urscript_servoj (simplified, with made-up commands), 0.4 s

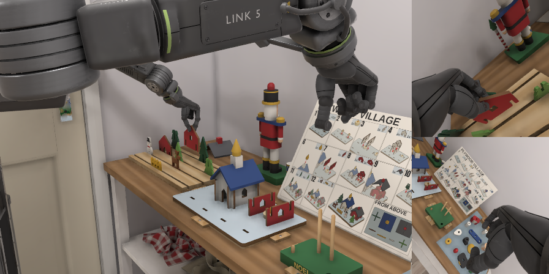R joints 63 82 -57 98 100 -63 -22, 501 -399 1118, 0 0 -100, 83 56 0, 24, tips 13 14 91, 14 65 91, 5 36 62, -9 34 55, -18 33 50. L joints 4 84 -36 109 29 -42 75, 441 458 912, 3 2 -100, -93 -36 -4, 1, tips 12 -31 104, 20 -44 106, 4 -45 105, -8 -34 48, -18 -34 44. Torso joints 816. Base. Camera 203 -954 1280, 19 94 -27, 98 -21 -4
right: servoj([1.1047, 1.4229, -0.9876, 1.7066, 1.7434, -1.0943, -0.3760])
right: rq_move(178)
right: set_thumb([0.013, 0.014, 0.091])
right: set_index([0.014, 0.065, 0.091])
right: set_middle([0.005, 0.036, 0.062])
right: set_ring([-0.009, 0.034, 0.055])
right: set_little([-0.018, 0.033, 0.050])
left: servoj([0.0627, 1.4638, -0.6206, 1.8947, 0.5000, -0.7317, 1.3003])
left: rq_move(252)
left: set_thumb([0.012, -0.031, 0.104])
left: set_index([0.020, -0.044, 0.106])
left: set_middle([0.004, -0.045, 0.105])
left: set_ring([-0.008, -0.034, 0.048])
left: set_little([-0.018, -0.034, 0.044])
set_torso([0.816])
set_base([0.000, 0.000, 0.0000])

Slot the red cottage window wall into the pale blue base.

right: rq_move(177)
right: set_thumb([0.013, 0.013, 0.091])
right: set_middle([0.005, 0.037, 0.062])
right: set_little([-0.018, 0.033, 0.049])
left: servoj([0.0684, 1.5016, -0.6129, 1.9235, 0.5357, -0.7388, 1.2992])
left: rq_move(255)
left: set_thumb([0.015, -0.048, 0.098])
left: set_index([0.017, -0.035, 0.101])
left: set_middle([0.004, -0.038, 0.101])
left: set_ring([-0.008, -0.035, 0.047])
set_base([0.000, 0.000, -0.0003])
